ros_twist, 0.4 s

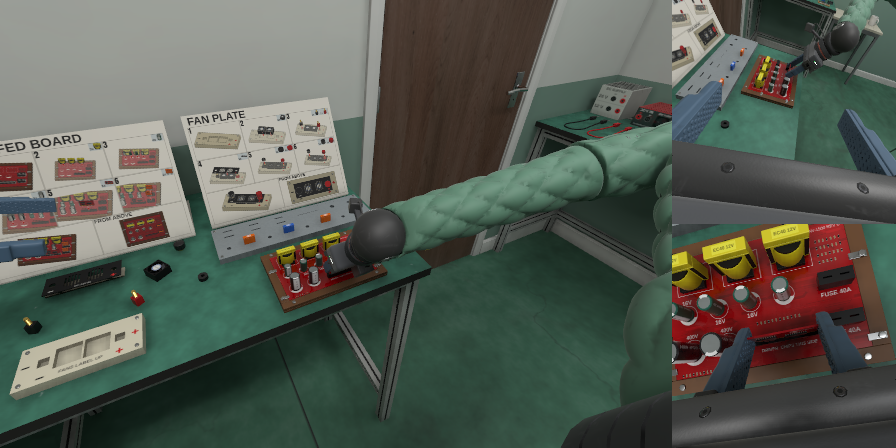R 606 -288 48, 61 0 -79, 0 -100 0, 59. L 634 161 280, 6 -96 -27, -100 -7 4, 110. Base. Camera 139 -39 544, 72 -36 -59, -45 -90 0

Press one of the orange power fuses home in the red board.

right_twist: {linear: {x: 0.001, y: 0.001, z: 0.006}, angular: {x: 0.00, y: 0.00, z: 0.00}}
right_gripper: {position: 0.074}
left_twist: {linear: {x: 0.000, y: 0.000, z: 0.000}, angular: {x: 0.00, y: 0.00, z: 0.00}}
left_gripper: {position: 0.110}
cmd_vel: {linear: {x: 0.000, y: 0.000}, angular: {z: 0.000}}
